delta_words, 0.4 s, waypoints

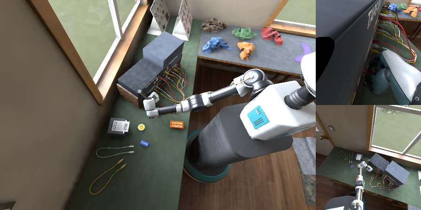R -35 1008 614, -34 89 30, 66 0 75, 0, tips 15 37 105, 18 58 108, 7 45 63, -10 43 56, -22 42 51. Base. Camera 1054, 3 88 48, 100 -3 0

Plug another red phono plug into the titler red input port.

R up 2 away 1 ccw 2 tipleft 1t506525482i507475480m500500500r500500500l500500500 B500500500
